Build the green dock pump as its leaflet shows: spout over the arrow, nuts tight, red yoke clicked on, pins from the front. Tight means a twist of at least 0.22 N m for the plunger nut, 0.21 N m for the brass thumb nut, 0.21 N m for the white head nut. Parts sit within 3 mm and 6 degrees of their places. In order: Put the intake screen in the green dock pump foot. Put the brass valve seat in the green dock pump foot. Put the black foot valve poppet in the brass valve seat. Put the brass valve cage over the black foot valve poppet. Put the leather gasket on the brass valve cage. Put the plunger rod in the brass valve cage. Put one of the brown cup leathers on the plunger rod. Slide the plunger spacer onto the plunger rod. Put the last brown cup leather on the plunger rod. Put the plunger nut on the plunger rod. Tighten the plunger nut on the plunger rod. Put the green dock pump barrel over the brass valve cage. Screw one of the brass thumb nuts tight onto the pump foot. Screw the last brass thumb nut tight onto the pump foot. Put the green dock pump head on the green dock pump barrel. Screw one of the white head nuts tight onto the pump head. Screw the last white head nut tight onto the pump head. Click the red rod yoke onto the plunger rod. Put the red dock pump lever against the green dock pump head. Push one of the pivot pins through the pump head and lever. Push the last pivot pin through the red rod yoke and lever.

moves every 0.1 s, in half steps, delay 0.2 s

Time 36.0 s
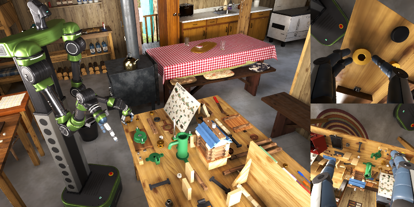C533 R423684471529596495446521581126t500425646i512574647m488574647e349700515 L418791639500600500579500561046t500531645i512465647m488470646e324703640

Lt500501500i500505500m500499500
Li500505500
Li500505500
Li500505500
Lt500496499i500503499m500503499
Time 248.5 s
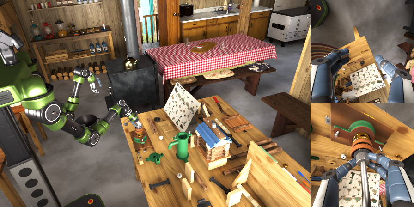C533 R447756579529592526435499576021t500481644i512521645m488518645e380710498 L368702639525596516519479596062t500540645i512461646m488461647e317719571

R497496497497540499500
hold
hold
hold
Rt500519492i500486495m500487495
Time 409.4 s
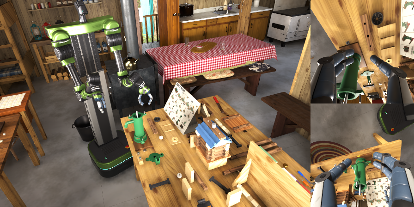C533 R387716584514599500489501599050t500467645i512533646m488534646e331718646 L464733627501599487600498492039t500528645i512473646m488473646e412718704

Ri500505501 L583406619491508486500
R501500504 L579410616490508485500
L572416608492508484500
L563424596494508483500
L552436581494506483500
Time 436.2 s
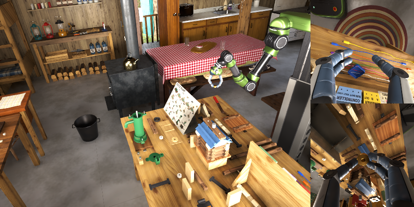C533 R602702627498599486599500486021t500482645i512522646m488517646e673714639 L734745448500600500547500412046t500532645i512469646m488469646e763722534

Rt500503499m500497499 B490501416
B489500416
Rt500504499i500497499m500496499 B488500416
B489500418
B489500421
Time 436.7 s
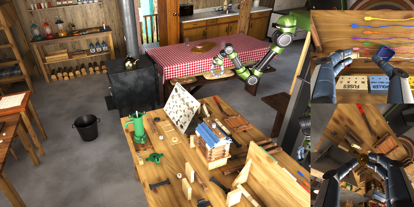C533 R618703674494599487590500457021t500481645i512522647m488517646e690714665 L691746464500600500519500402046t500532645i512469646m488469646e745722538

Rm500497499 B490499425
R501498497 B491500430
B492500437
B493500445
B494500453
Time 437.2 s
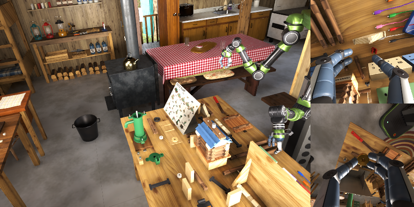C533 R649702716491599489574500433021t500481645i512522647m488517646e717714687 L657745494500600500490500401046t500532645i512469646m488469646e729722549

Ri500498499 B495501461
B496500471
B498500481
Ri500497499 B499500491
hold
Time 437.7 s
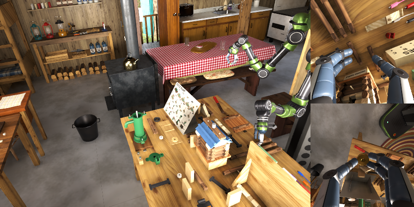C533 R665702730489599491565500424021t500481645i512522646m488517646e728714693 L646745508500600500478500403046t500532645i512469646m488469646e724722555

Rt500505498i500496499m500496499
hold
hold
hold
Rt500505499i500495499m500495499
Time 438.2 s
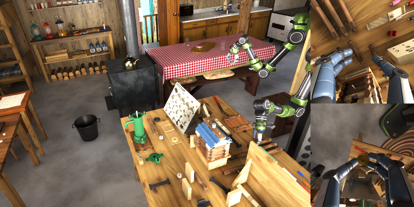C533 R666702730489599491564500423021t500482645i512522646m488517646e730714693 L645746509500600500477500403046t500532645i512469646m488469646e723722555

hold
hold
Ri500496499
Rt500504499i500497499m500497499
Rt500503499i500498499
Rt500502499m500498499
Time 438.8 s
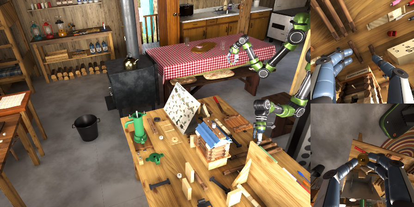C533 R666702730489599491564500423021t500482645i512522646m488517647e730714693 L645745509500600500477500403046t500532645i512469646m488469646e724722555

Ri500499500
L504500499
Rt500505499i500497500m500497499 L509508479503490501500
Ri500496499m500496499 L519520453503478501500
L529532419507466502500
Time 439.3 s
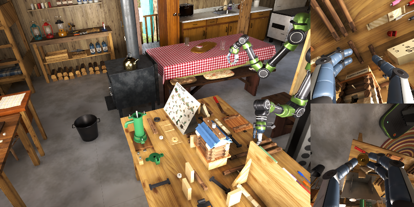C533 R666702730489599491564500423022t500481645i512523646m488517646e730714693 L645745509500600500477500403046t500532645i512469646m488469646e724722555

L537542392510462503500
Rt500503499i500497499m500497499 L533552377508466504500
Rt500502499i500498499m500498499 L525562371503474501500
Ri500499500m500498500 L512566383497486499500
L504566396492494496500
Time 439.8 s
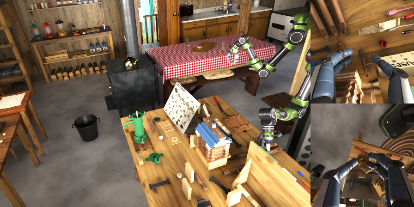C533 R666702730489599491564500423021t500482645i512522646m488517646e730714693 L650753492498600505497505400046t500532645i512469646m488469646e722721551

Rt500504499i500498499m500497499 L498558415490500497500
Ri500497499 L496550433490502497500
Rt500503499 L497536456
L499520475496502500500
hold
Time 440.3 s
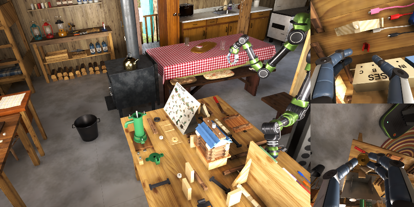C533 R666702730489599491564500423021t500482645i512522646m488517647e730714693 L650765474500600502501502400046t500532645i512469646m488469646e718719544

Rt500504499
Ri500497499
hold
hold
hold
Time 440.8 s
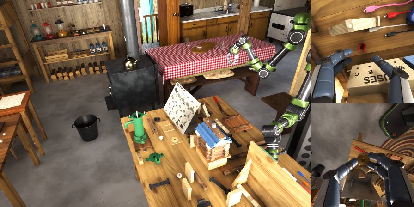C533 R666702730489599491564500423021t500482645i512522646m488517646e730714693 L650767472500600500500500400046t500532645i512469646m488469646e717718543

L501498502
L501496504
hold
hold
hold
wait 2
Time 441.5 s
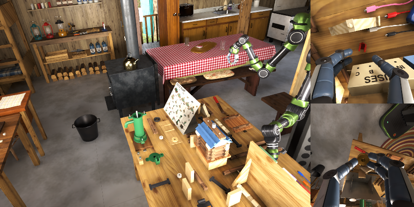C533 R666702730489599491564500423021t500482645i512522646m488517646e730714693 L650766472500600500500500400046t500532645i512469646m488469646e717719543

hold
L500524500500506500500
L500550500500510500500
L498570501500514500500
L498572501500514500500
L498566501
L500558500
L502548499
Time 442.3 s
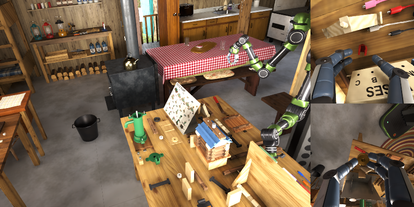C533 R666702730489599491564500423021t500482645i512522646m488517646e730714693 L649775472501600500494500400046t500532645i512469646m488469646e718719543

L503538501
L503524501
hold
hold
hold
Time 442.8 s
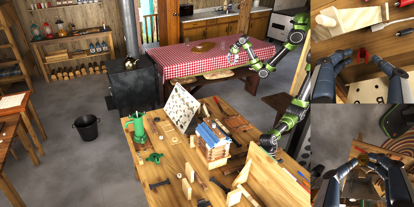C533 R666702730489599491564500423021t500482645i512522646m488517646e730714693 L649785472500600500492500400046t500532645i512469646m488469646e717719543

hold
Lt500492500i500508500m500508500
Lt500489500i500512500m500511500
Lt500489500i500512500m500511500
Lt500493500i500507500
Lt500493498i500505498m500505499
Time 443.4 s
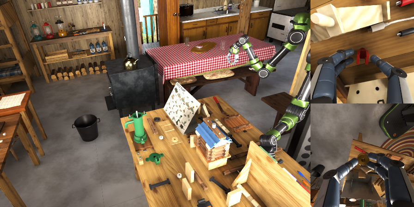C533 R666702730489599491564500423021t500482645i512522646m488517646e730714693 L649785472500600500492500400035t500526645i512475647m488474646e718719543

Lt500484493i500512495m500512496
Lt500475488i500520492m500519493
Lt500475487i500521491m500521491
Lt500476488i500522491m500521491
Lt500477489
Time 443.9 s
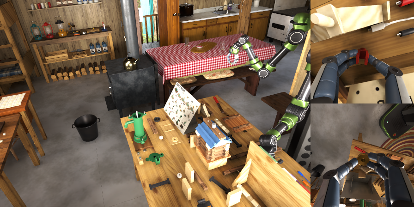C533 R666702730489599491564500423021t500482645i512522646m488517646e730714693 L649785472500600500492500400019t500517643i512482646m488481646e718719543

L502498499m500522491
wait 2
R501516508488522502500 L503478501
R500536517476546505500 L503456501
R500562530462574506500 L505426502
R501578538453592507500 L507400506
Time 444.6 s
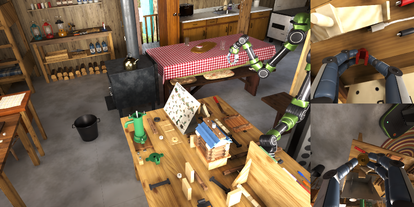C533 R666703730489599490563499422021t500482645i512522646m488517646e730714693 L649785472500600500492500400019t500517643i512482646m488481646e718719543

R500590545450606508500 L509382518501500504500
R499594548450614508500 L507374536505498507500
R496598553452620509500 L503372565506498511500
R497598555454622509500 L497370591509500514500
R498602556459624509500 L488372611511508513500
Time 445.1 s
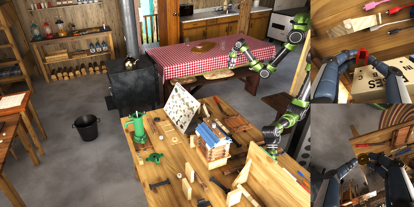C533 R665717736473592472511474404021t500482645i512522646m488517646e735716695 L650767474499600500492500400019t500517643i512482646m488481646e719719544

R500604558462626508500 L482374624511514513500
R502602557468628506500 L475380629510522509500
R505600554470628505500 L469384633507530506500
R509596548474628505500 L462390634505538502500
R514592544477628507500 L457394636502546499500
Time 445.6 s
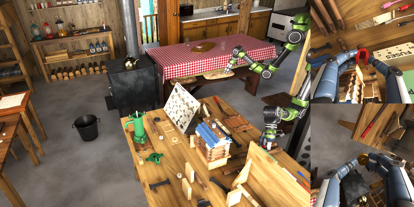C533 R663736747447583481443448436021t500482645i512522646m488517646e740718694 L647743494490599506487505401019t500517643i512482646m488481646e722721550

R518582536479630508500 L451398638499552496500
R520572531479630508500 L448400641496558495500
R522554524480630510500 L448404641492562495500
R526540518481630511500 L448406637490564495500
R530522512480628514500 L451414627488564496500
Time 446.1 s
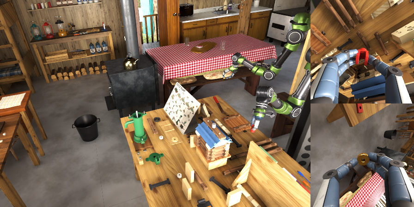C533 R664754756442580517420440509021t500482645i512522646m488517646e744719691 L638723520493599508459505409019t500517643i512482646m488481646e714719553

R533506509478628515500 L457422614488560496500t500478490m500522490
R536488504475628518500 L467434595488552496500
R540474500473628519500 L476446577490542497500
R543460495469626520500 L485464551493528498500
R548448491467624521500
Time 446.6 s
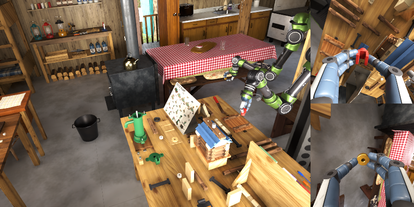C533 R670759760464580548463441572021t500482645i512522646m488517646e746720689 L629707544499600502426500432019t500517643i512482646m488481645e701714559

R548438486463624522500
R551432481460622524500
R551424477456620525500
R552416472451618524500
R551408470448616526500
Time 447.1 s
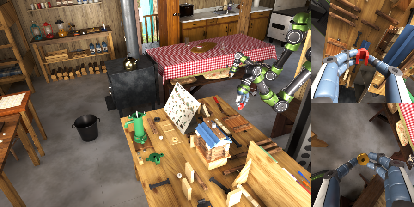C533 R679749759494588546539459582021t500482645i512522646m488517646e747720690 L627702550500600498419499442019t500517643i512482646m488481645e697713562

R548404467444610527500
R543406467446600527500
R538410469449588523500
R532422471456574521500
R526434478464560518500
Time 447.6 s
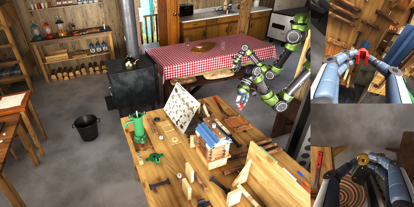C533 R688733753502599514592493538021t500482645i512522646m488517646e749720693 L627702550499600499419499442019t500517643i512482646m488481645e697713562

R517456483476540511500
hold
R505490496494508502500
hold
hold
